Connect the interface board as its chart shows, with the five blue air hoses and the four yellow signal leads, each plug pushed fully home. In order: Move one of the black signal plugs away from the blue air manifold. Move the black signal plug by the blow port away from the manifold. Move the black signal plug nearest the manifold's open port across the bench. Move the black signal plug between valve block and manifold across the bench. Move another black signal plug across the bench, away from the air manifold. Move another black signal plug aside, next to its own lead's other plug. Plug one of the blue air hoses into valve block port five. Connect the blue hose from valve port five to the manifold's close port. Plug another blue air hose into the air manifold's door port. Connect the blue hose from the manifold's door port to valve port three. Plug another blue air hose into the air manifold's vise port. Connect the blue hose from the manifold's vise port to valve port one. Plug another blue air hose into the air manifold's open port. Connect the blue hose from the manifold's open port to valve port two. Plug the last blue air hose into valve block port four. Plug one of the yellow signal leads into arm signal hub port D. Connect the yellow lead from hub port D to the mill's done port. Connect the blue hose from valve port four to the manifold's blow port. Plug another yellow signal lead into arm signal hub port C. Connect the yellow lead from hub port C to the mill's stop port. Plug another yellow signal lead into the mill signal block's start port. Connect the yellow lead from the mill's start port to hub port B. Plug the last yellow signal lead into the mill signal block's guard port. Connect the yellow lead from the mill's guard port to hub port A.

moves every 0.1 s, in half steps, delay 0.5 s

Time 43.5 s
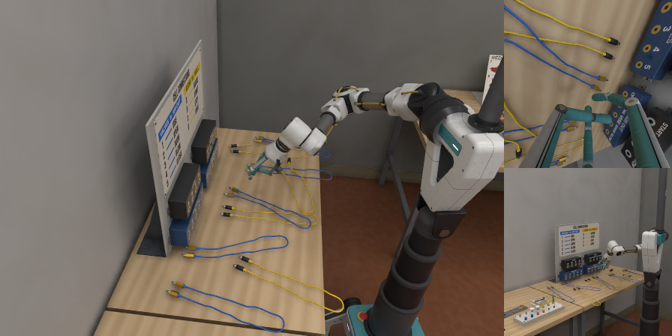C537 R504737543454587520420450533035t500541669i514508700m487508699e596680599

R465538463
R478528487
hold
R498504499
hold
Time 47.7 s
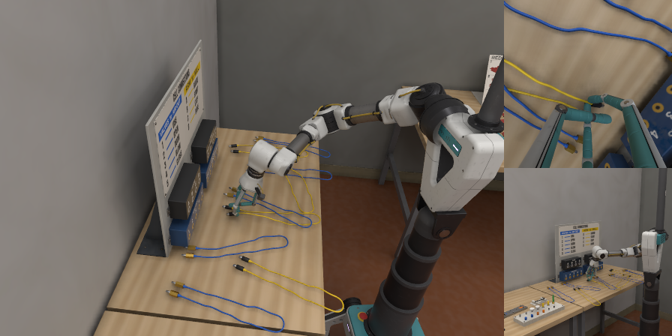C537 R492755514477597503403477510024t500541669i506503698m493503698e576688576

R563466427493456520500
R563468427492456521500
R563474427492456521500
R565486428492456521500e524506522
R563498427492456521500
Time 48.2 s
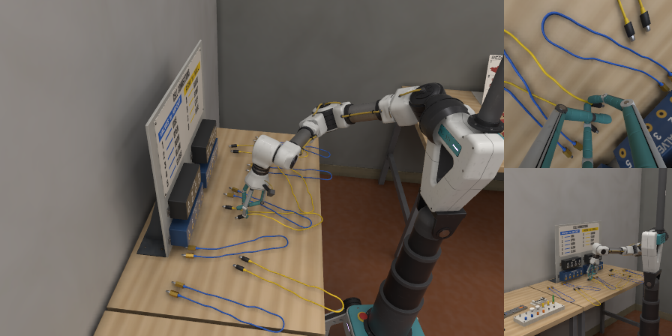C537 R501748505480598496402480493024t500541669i506503698m493503698e575686576

R562506429492456521500
R562514429492456521500
R560522432492456521500
R556530434493460520500
R547550443495472514500
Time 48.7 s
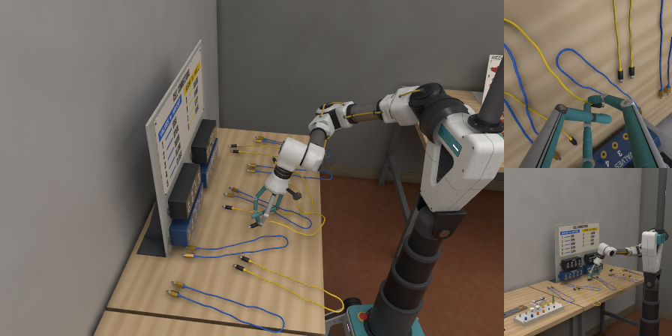C537 R512744490469594483413465466024t500541669i506503698m493503698e579688580

R540564450
R528566463
R520556475
R513534485
R507516493
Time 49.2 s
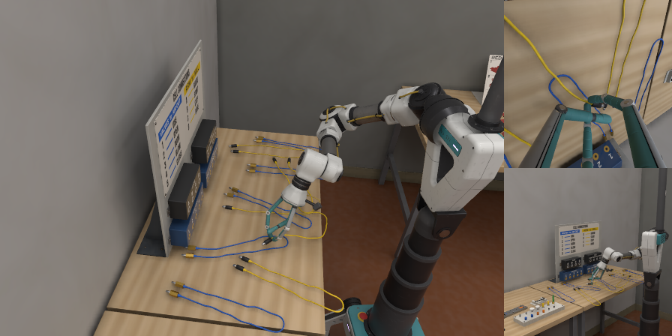C537 R523747475463588469432452445024t500541669i506503698m493503698e584692581

hold
hold
hold
hold
Ri513507500m491505500
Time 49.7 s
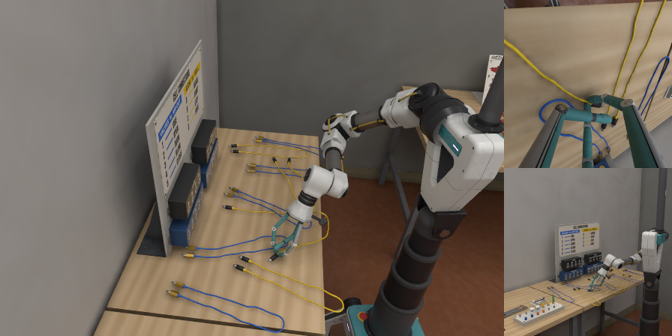C537 R528758469463587467435450442024t500541669i506503698m493503698e588699578

Ri511506498m487507499
Ri511505498
Ri506503500m493503501
Ri499500502m503499502
Ri496499503m505498502
Rm505498501
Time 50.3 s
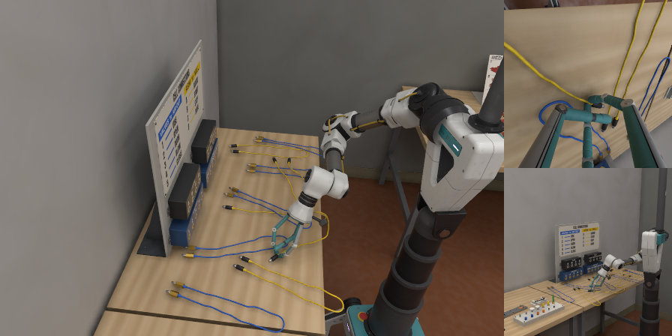C537 R528759469463587467435450442025t500541669i507504698m492504698e588700578

Rm503499500
hold
hold
hold
hold
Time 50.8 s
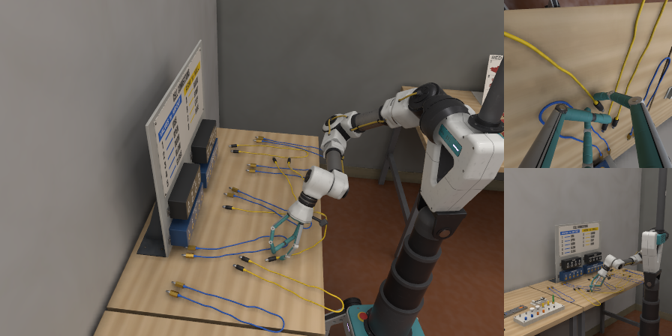C537 R528759469463587467435450442039t500541669i516509699m484508699e588700578

R500474500
R497448505
R483424525500504500500e485456529
R470414547500508500500e487444540
R455412568500512500500e493436551
R450418579500516500500e501438552
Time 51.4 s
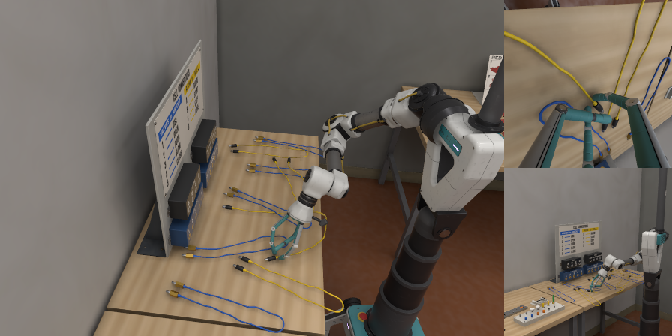C537 R528759469463587467435450442035t500541669i514508699m486508699e588700578

R450436575500524500500
R457454565500532500500
R463472553500540500500
R467482548502544501500
R468490546502546501500
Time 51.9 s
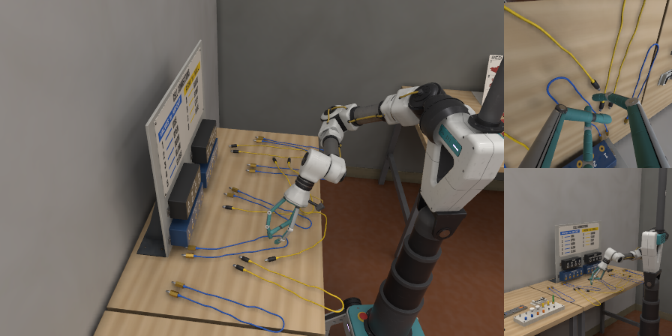C537 R523744477461586468433450445035t500541669i514508699m486508699e586692582

R469494544500548500500
R469498544500548500500
R468498543500548500500
R468498543502548501500
R468498543502546501500
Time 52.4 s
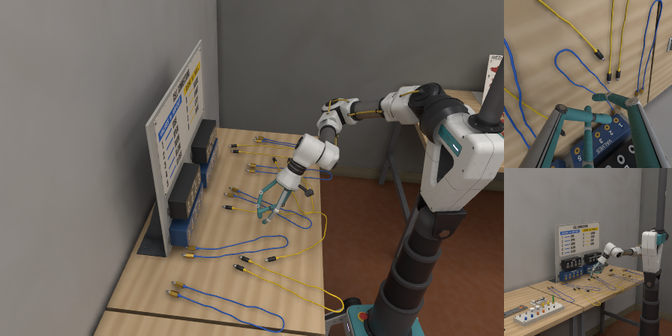C537 R514737490455586478422450463035t500541669i514508699m486508699e586687587

R468500543502546501500e489506485
R465502546500546500500e489502488
R454506566500540500500
R443514582500532500500
R437520587502522501500
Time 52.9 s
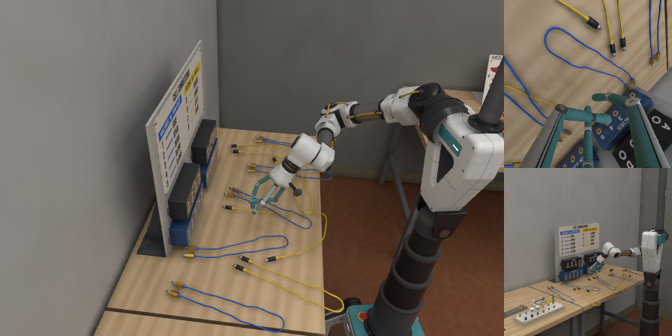C537 R506737501450587494414450490035t500541669i514508699m486508699e585690584

R440528580502516501500
R450532555502510501500
R463534533
R478526511
hold
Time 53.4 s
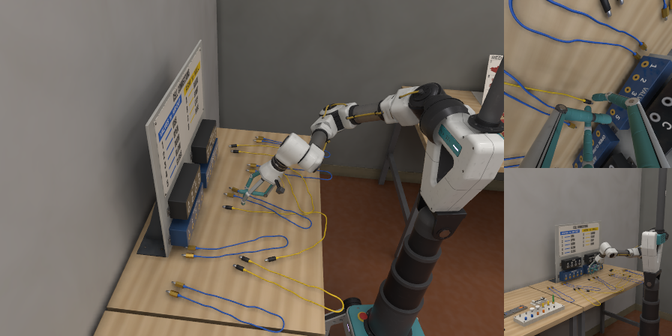C537 R497738514451587507414450514035t500541669i514508699m486508699e583690582

hold
hold
hold
R503518500500498500500
R502538501500496500500
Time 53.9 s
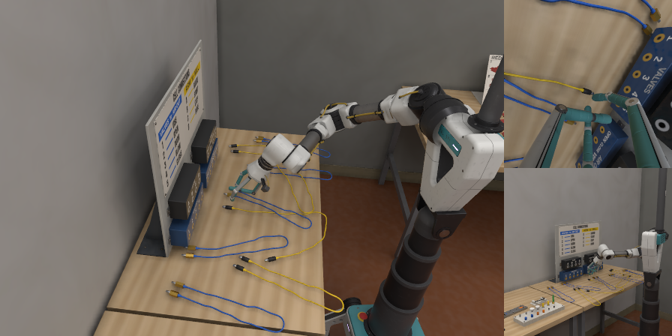C537 R489744524451587511415450519035t500541669i514508699m486508699e584690583

R502558501e515512506
R503564500499494502500e515512503
R503558500
R503544500
R501524498
R502512497500500500500
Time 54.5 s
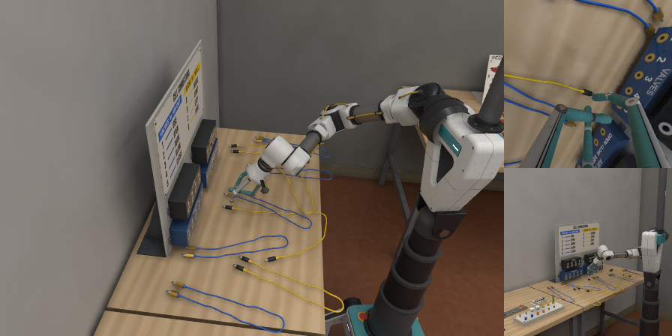C537 R488747524451587511415450518035t500541669i514508699m486508699e585691583

R502502497
hold
hold
Ri489494498m511494498
Ri486492497m513493497
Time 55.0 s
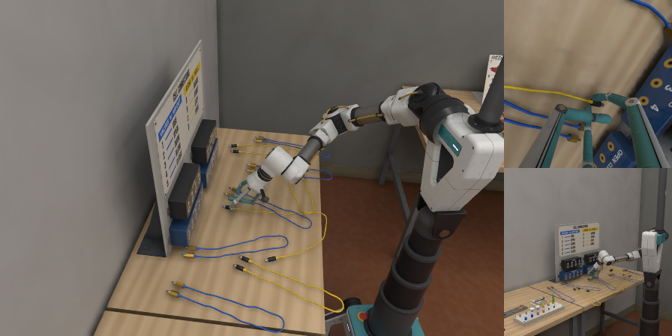C537 R488758524451586509415450516035t500541669i514508699m486508699e587693583

Rm512493497
Ri486493495m517491494
Ri480491491m522490491
Ri476490489m524490489
Ri474493489m526493489
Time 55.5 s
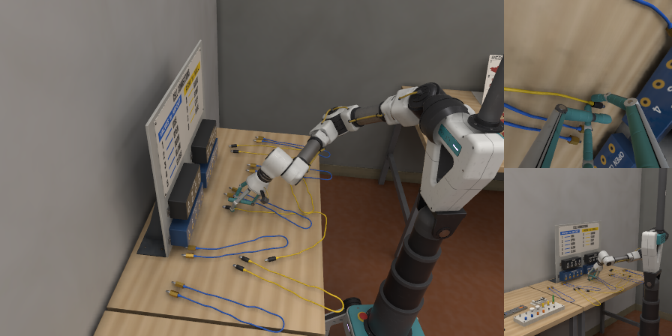C537 R488759524451587509415450516032t500541669i512507699m489506699e587694583

Ri472497488m527495488
Ri470500488m529498488
hold
hold
hold
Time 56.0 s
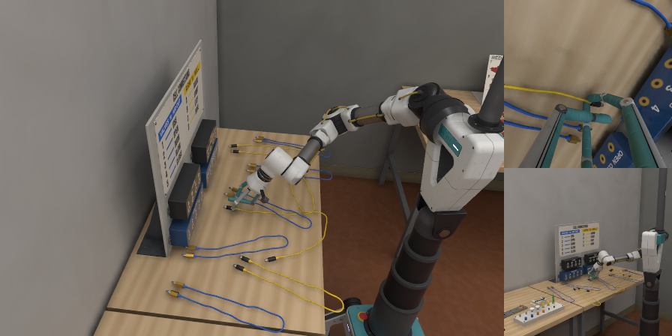C537 R488758524450586509415450516024t500541669i508499698m494500698e587694583

R508492499499500484500
R515482496496500471500
R521474495493500458500
R522468493490500454500
R516470494492500453500
R510468492492498455500
R517468475493490468500
R532466454495480487500
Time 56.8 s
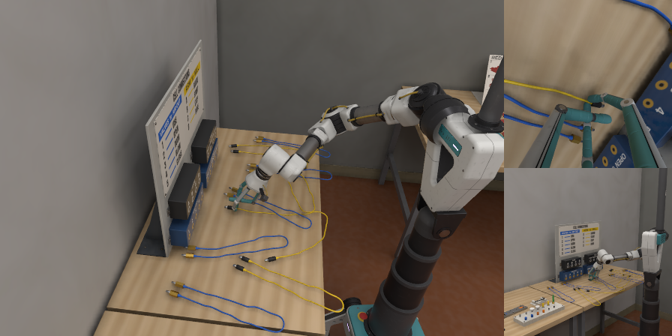C537 R490758524458591508411457517023t500541669i507501698m494502698e586693582

R546466434495470504500
R548464424496464517500e513498516
R545464417495460521500
R545464414497458522500
R544466412494458523500
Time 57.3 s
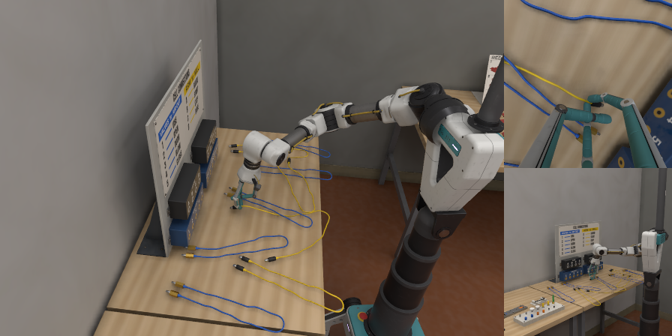C537 R494753521485599502402485516023t500541669i507502698m494502698e577687578

R546472413494458523500
R545484414494458523500
R545496414496458524500
R545508414496458524500
R542514415494458523500
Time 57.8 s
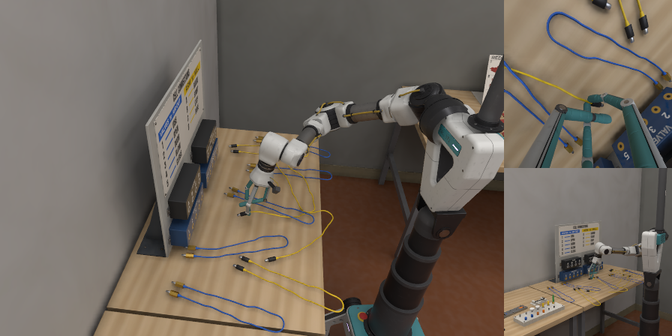C537 R502746506475597494404474492023t500541669i507502698m494502698e578687580

R543524418495460521500
R538534424496464519500
R534552434497474515500e518532488
R525564447e516534484
R519564462
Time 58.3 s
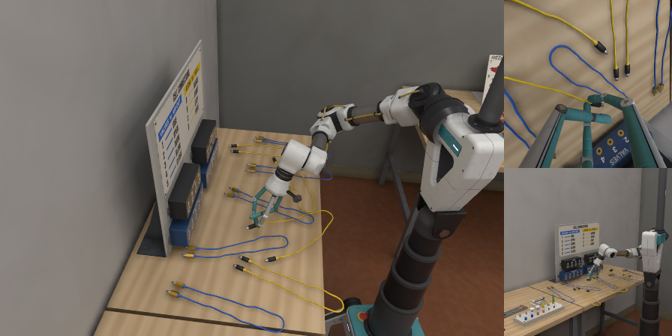C537 R510744488463591482415459466023t500541669i507502698m494502698e581691579

R514552473
R509532484
hold
hold
hold
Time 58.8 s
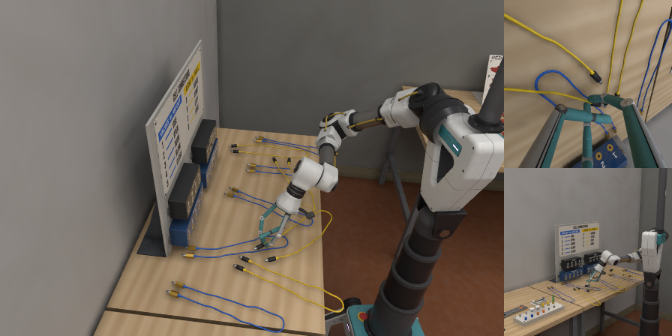C537 R516753474458587472428450452023t500541669i507502698m494501698e584697577

Ri507504500m491505500
Ri512507500m488507499
Ri513507499m489506498
Ri509505500m491505500
Ri499500501m500501502
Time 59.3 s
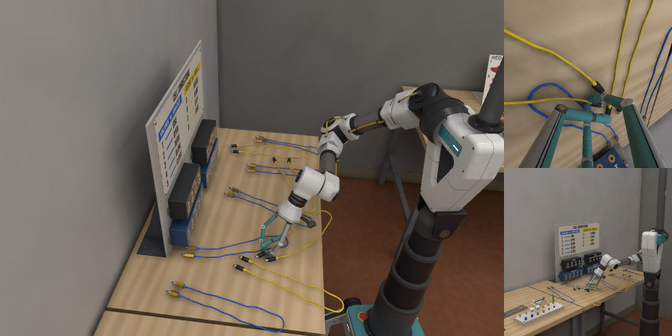C537 R517758472458586472428450452023t500541669i507502698m494502698e585701574

Ri495498502m504499503
Ri494498501
Rm504499500
Ri498500500
R502500497
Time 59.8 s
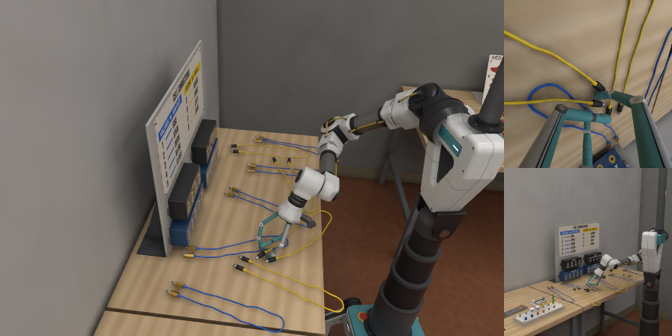C537 R517759472458586472428450452043t500541669i520509698m481509697e585701574

Rm502499500
hold
hold
R502472501
R499444509
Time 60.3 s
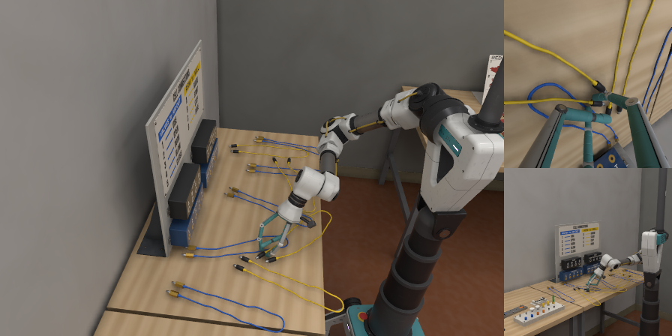C537 R517758472458586472428450452036t500541669i514507699m485509699e585701574

R488414531500506500500
R480404557500510500500
R473406581500516500500
R467416596500522500500e509440560
R466438601501532498500e516452555
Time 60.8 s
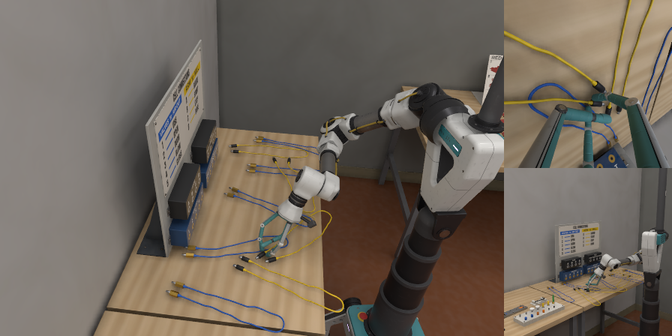C537 R517757472458586472428450452035t500541669i513507699m486508700e585701574

R465460600500540500500e518464544
R465480600500546500500
R464492601500550500500
R464496601500550500500
R464498601502550501500
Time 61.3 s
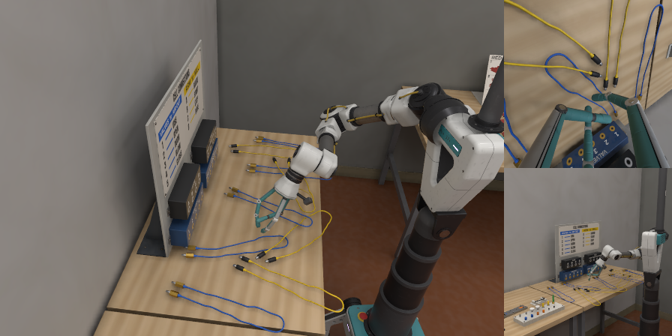C537 R512740485456586476424449459035t500541669i513507699m487508700e585692582

R464498601502550501500
R462500603503550500500
R460502606502546501500e513484519
R459510611500542500500
R458518610500532500500
